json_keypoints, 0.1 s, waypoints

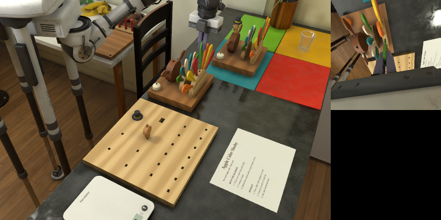R 736 -40 234, -3 -7 -100, 92 -39 0, 5. Base. Camera 691 -1056 844, -6 73 -68, 99 10 2
{"arm": {"points": [739.3, -31.9, 353.5, 724.4, -35.1, 233.8, 747.4, -44.8, 233.8]}, "base": [0.0, 0.0, 0.000]}

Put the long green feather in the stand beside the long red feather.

{"arm": {"points": [737.6, -31.5, 351.8, 725.5, -35.4, 232.0, 744.0, -43.2, 232.1]}, "base": [0.2, 0.1, 0.000]}
